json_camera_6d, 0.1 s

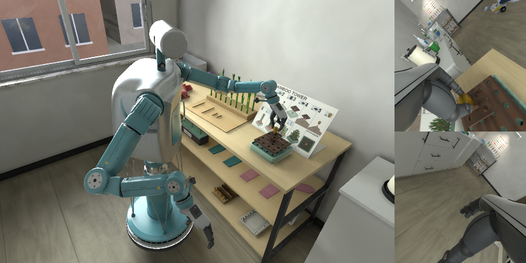R 7 374 900, -3 82 57, 72 41 -55, 96, tips 15 -12 123, 21 106 124, 4 106 125. L 420 -19 1300, -2 82 57, -64 -45 62, 9, tips 16 -30 124, 15 -63 125, 7 -45 63. Base. Camera 879, 2 -82 -57
{"right": {"position": [0.007, 0.374, 0.900], "rotation": [0.688, -0.394, 0.609, 0.725, 0.410, -0.554], "gripper": 0.096, "thumb": [0.015, -0.012, 0.123], "index": [0.021, 0.106, 0.124], "middle": [0.004, 0.106, 0.125]}, "left": {"position": [0.420, -0.019, 1.300], "rotation": [-0.765, 0.352, -0.539, -0.643, -0.449, 0.620], "gripper": 0.009, "thumb": [0.016, -0.030, 0.124], "index": [0.015, -0.063, 0.125], "middle": [0.007, -0.045, 0.063]}, "base": [0.000, 0.000, 0.000]}

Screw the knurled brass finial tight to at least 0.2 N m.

{"right": {"position": [0.007, 0.374, 0.899], "rotation": [0.688, -0.394, 0.609, 0.725, 0.410, -0.554], "gripper": 0.096, "thumb": [0.015, -0.012, 0.123], "index": [0.021, 0.106, 0.124], "middle": [0.004, 0.106, 0.125]}, "left": {"position": [0.419, -0.018, 1.300], "rotation": [-0.852, 0.282, -0.441, -0.523, -0.497, 0.692], "gripper": 0.000, "thumb": [0.019, -0.066, 0.107], "index": [0.022, -0.028, 0.107], "middle": [0.007, -0.044, 0.063]}, "base": [0.000, 0.000, 0.000]}
